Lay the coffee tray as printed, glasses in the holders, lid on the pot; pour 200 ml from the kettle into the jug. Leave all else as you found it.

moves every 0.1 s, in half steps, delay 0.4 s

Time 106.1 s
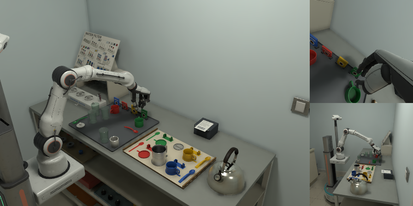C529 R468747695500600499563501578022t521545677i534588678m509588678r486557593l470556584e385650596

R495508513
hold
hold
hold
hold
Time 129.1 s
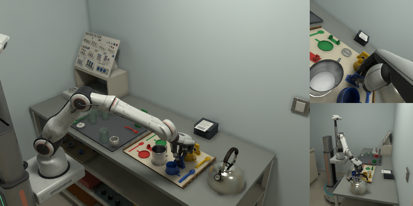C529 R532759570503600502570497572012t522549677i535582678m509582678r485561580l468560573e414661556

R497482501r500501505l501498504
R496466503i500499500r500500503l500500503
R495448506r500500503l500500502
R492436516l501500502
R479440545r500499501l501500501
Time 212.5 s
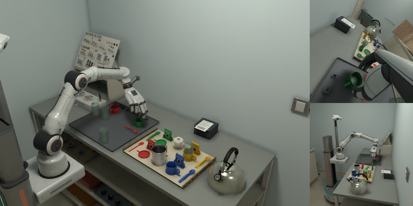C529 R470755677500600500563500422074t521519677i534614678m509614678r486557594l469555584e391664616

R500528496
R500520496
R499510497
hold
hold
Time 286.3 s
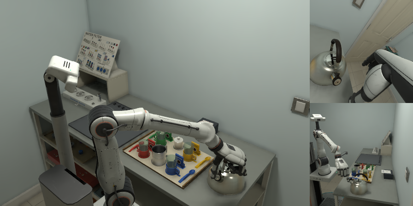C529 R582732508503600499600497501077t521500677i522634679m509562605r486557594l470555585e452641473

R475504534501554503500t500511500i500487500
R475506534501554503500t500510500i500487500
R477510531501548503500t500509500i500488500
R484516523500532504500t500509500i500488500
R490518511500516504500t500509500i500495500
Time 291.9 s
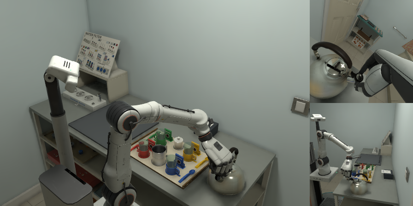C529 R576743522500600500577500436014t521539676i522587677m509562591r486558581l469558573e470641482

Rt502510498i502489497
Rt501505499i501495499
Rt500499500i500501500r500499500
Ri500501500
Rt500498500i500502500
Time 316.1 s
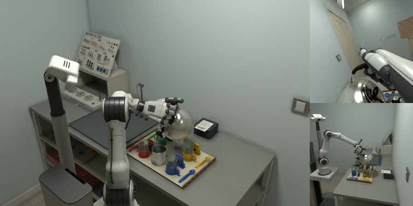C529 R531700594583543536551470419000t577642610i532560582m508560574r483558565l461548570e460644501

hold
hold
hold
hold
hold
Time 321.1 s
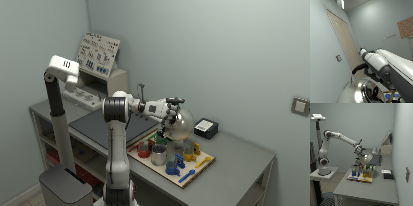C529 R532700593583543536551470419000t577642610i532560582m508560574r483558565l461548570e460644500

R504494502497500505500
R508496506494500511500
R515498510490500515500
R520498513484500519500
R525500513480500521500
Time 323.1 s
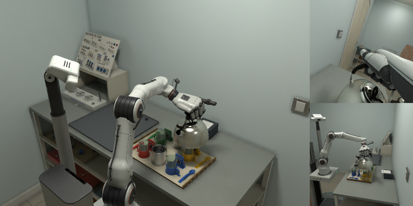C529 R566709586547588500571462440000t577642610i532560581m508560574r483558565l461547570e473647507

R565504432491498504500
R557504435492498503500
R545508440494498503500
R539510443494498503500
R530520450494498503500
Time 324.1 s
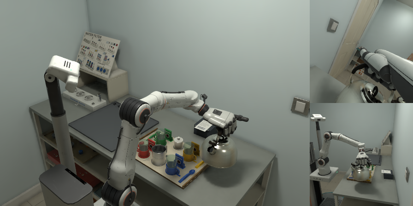C529 R599719556543590492575459449000t577642610i532560581m508560574r483558565l461547570e480645498

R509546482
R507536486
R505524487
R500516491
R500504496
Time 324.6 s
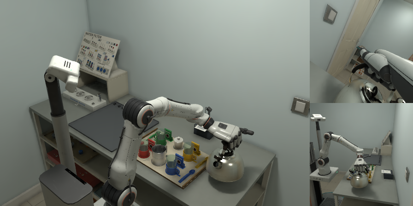C529 R604734548543590491576458449000t577642610i532560581m508560574r483558565l461547570e483647499

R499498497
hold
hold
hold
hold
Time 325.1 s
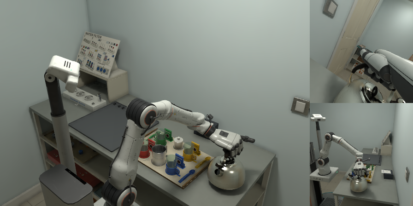C529 R606740546544590491575458449000t577642610i532560581m508560574r483558565l461547570e485647500

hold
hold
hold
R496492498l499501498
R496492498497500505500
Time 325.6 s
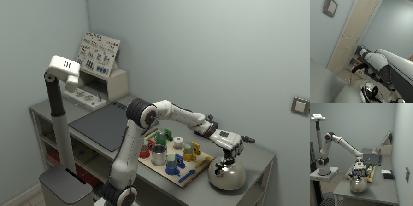C529 R605740546544590491575458449000t577642610i532560581m508560574r483558565l461547570e485647500

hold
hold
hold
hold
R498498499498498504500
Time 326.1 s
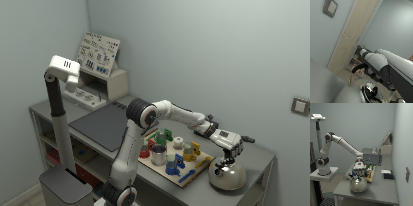C529 R605740546543590490576458450000t577642610i532560581m508560574r483558565l461547570e485647500

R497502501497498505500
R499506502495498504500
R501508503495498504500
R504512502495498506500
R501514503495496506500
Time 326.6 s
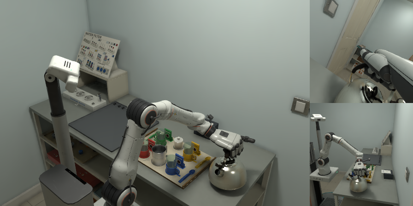C529 R606741546543590490576458450000t577642610i532560581m508560574r483558565l461547570e486648501

R499514502
R497510501
R498508499
R499508497
R499508497
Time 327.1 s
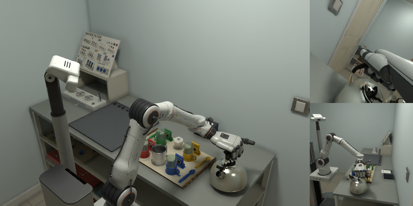C529 R606746547542590488578458454000t577642610i532560581m508560574r483558565l461547570e488649503

R498506499
R499502497
hold
R497500496
hold
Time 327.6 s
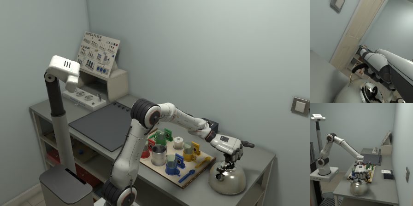C529 R607750547542590489578458454000t577642610i532560581m508560574r483558565l461547570e490650505

hold
R499506497498500499500i500501498m499501499r500501499l500501499
Rt504499501i499500514m499498518r501496517l500503514
R499506497t509497502i499515547m499511554r501504551l499516542
Rt513494503i500546564m500551578r499539577l495541552
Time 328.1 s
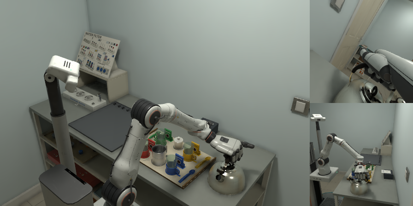C529 R607750547542590489578458454000t577642610i532561581m508560574r482558565l461547570e490650504

Rt510495502i502552548m500553559r498552563l493544540
Rt506497501i502539521m500540526
Rm499517506r499518508l499511505
Ri500505501m500511502r499510502l499506502
R499496497m500508501
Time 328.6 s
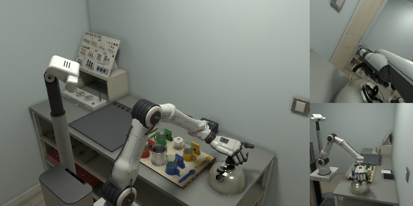C529 R607751547543590488578457454000t588638613i532587639m508586645r483575634l458574619e490651505

R503486495r500505500
R507474490
R506456489
R498440490
R488430494
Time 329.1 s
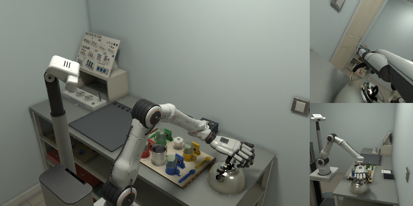C529 R607751547543590488578457454000t591636614i533614649m507619657r481610650l455597629e490650505

R480426494
R477424497
R477426497
R481442497
R488460498499500502500
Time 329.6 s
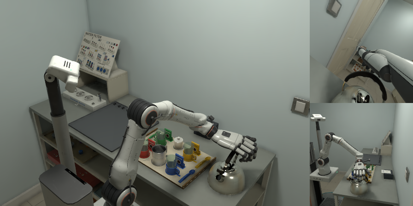C529 R607737545543590488578457454000t591636614i533614649m507619658r481611650l455597629e484646498

R494480499
hold
hold
hold
hold
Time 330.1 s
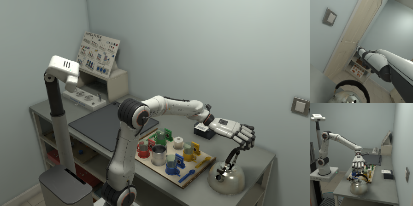C529 R602721545542590488578457454000t591636613i533614649m507619658r481611650l455597629e478644493

hold
R501500498
hold
hold
hold
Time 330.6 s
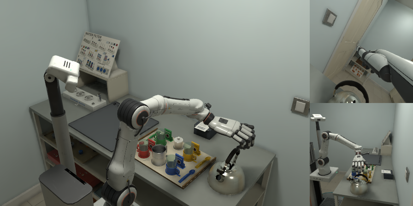C529 R602721545542590488578457454000t591636613i533614649m507619658r481611650l455597629e478644493

Ri500504503m500501501
R498498499t497503498i501524511m500514508r500505504l500501501
Rt493507496i502553511m500545513r498529512l498513507
Rt494508494i504570492m500571503r496561508l494540510
Rt492507496i504556481m500571485r495577489l491563498
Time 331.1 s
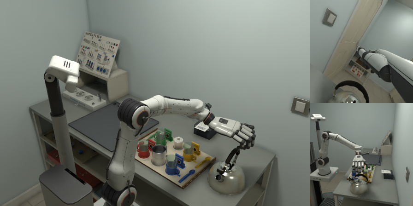C529 R602721545542590488578457454000t591636613i533614649m507619658r481611650l455597629e478644494

Rt492505498i502528484m500546478r496559477l492552490
Rt494503499i501510492m500523482r498530480l495533482
Rt498500500i498498503m500508493
Rt502489508i491469525m499471520r500490509l499504497
Rt496470516i486424539m499402528r503433532l501477516
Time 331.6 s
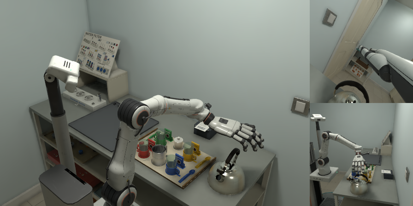C529 R602721545542590488578457454032t583645608i537695646m507702659r477687653l447653637e478644494

Rt482451516i490388528m501360482r508372505l513416520
Rt462439503i497408509m503389439r510375448l523389477
Rt460446491i500451497m503450439r507429425l520417443
Rt472466493i501486497r503483450
Rt486486494i500497499l504497481
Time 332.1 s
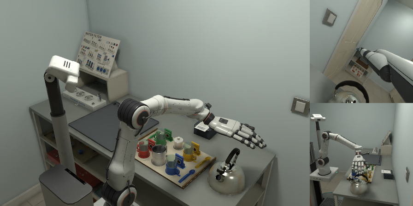C529 R602721545542590488578457454000t575626621i525645677m505643678r477659667l445656636e478644494

Rt496497497i501495498m500500493r500500496l501500494
R496492495t498499497i500496499
R491482491501502503500i500499500m500500496
R474478477501504507500i500501500
R451482456500508513500
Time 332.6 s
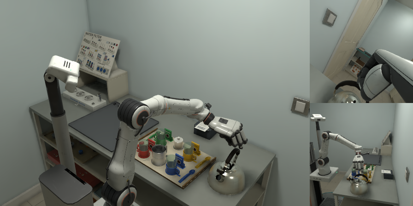C529 R602721545542590488578457454000t531564616i524571678m508562611r486557595l468554589e478644494

R431494442500510518500i500501500
R422510432502512522500
R429534438501512521500i499502501
R447554454500508518500
R469566473499506511500
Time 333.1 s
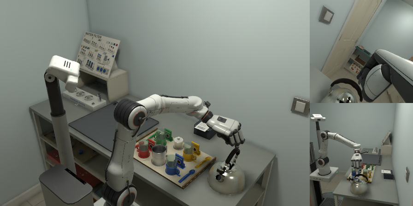C529 R594718538536592487579463451000t530562614i525566676m508562605r486557594l469555585e471642487

R487568486
R492558494
R493538492499500502500
R490520486
R487512482
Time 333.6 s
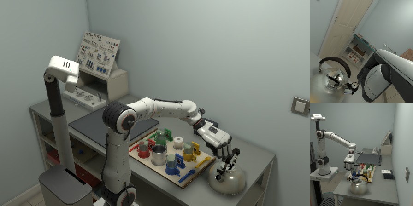C529 R579731526522596486579474444000t530563614i524567677m508562605r486557594l469555585e467641482

R485510481
R486512479
R485514481
R486516484
R490518486
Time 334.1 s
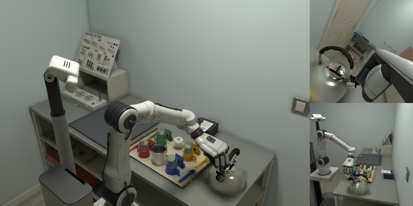C529 R577739523521597485579474444000t530563614i524568677m508562605r486557594l469555585e467641482

R493520487
R494520490
R497518494
R497518496
R500520500
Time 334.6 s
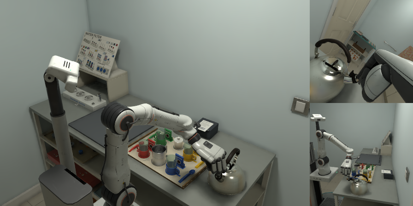C529 R573744519521597485579474444000t530563614i524568677m508562605r486557594l469555585e465640480

R503524504
R504526505
R504522505
R502522505i500499500
R503524506
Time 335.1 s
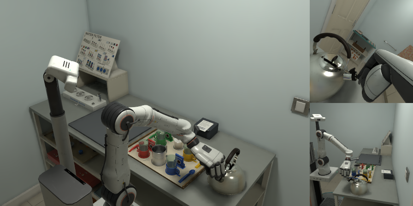C529 R572748518522596485579474444000t530563614i524568677m508562605r486557594l469555585e466640481

R504524505i500499500
hold
Ri500501500
hold
R500512500i500499500
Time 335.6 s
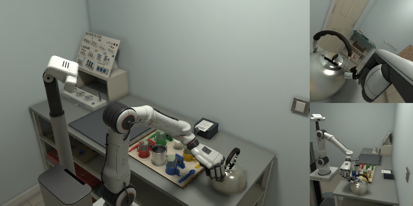C529 R573749518522596486579473444000t530563614i525567677m508562605r486557594l469555585e467641482

R497500496
R497480494
R497454494i500501500
R496432495
R496418495
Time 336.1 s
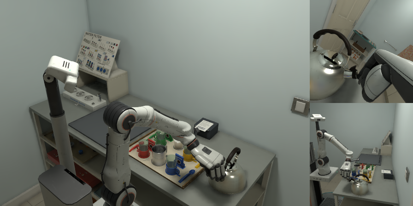C529 R573750518522596486579474444000t530563614i525567677m508562605r486557594l469555585e467641481

R491414491i500499500
R483414480i500500501
R477418470
R473420466
R474436468
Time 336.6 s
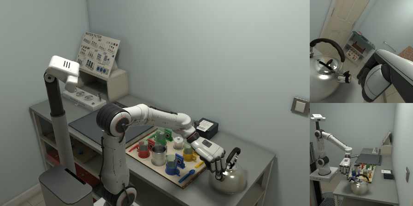C529 R571734517522597486579474444000t530563614i525568676m508562605r486557594l469555585e458640474

R482456479
R490476488
hold
R500498500
hold
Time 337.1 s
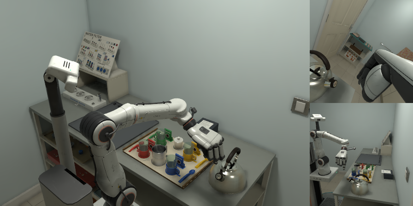C529 R564713509522597486579474444000t530563614i525567677m508562605r486557594l469555585e447642463

hold
hold
hold
R502502501
hold
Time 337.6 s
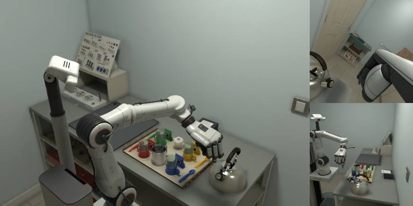C529 R564712508521597485579474444000t530563614i525567677m508562605r486557594l469555585e447642462

hold
hold
Ri500501500
Rt499500511i499513504m500500506r500499501
Rt497490539i498531506m499504528r500498518l501498507
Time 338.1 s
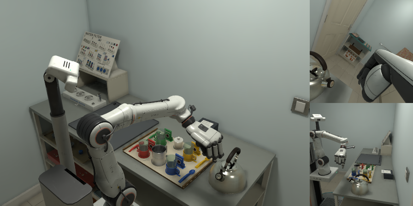C529 R564712509521597485579474444000t530563614i525567677m508562605r486557594l469555585e447642463

Rt494458560i500563504m497532559r498511552l500501536
Rt493426547i503565499m497576562r496563574l496535565
Rt495435520i503544496m498571539r496588556l490584553
Rt498465500i505526494m500546510r499575521l492586521
Rt499488497m501522500r500535500l498549496
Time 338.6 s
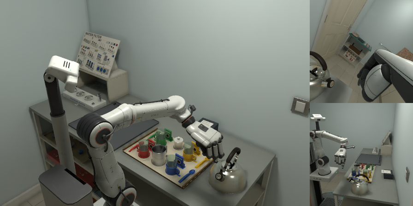C529 R564712509521597485579474444000t528559642i524585681m508563626r486554606l469553590e447642463

Rr500512498l501515494
Rm500507500r500505499l500508496
hold
hold
hold
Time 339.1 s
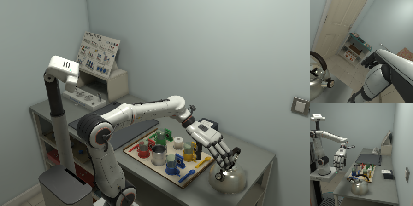C529 R564712509521597485579474444136t521486675i529642679m506645678r482646673l461640649e447642463

hold
hold
hold
hold
hold
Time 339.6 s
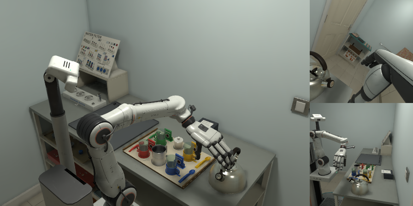C529 R564712509521597485579474444136t521485675i529642679m506649678r482650672l460647646e447642463

hold
hold
hold
hold
hold
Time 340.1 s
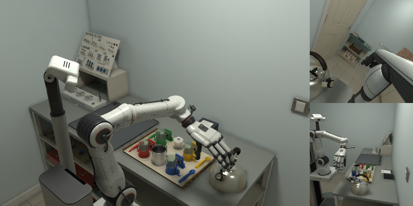C529 R564712509521597485579474444136t521485675i529642679m506649678r482650672l460647646e447642463

hold
hold
hold
hold
hold
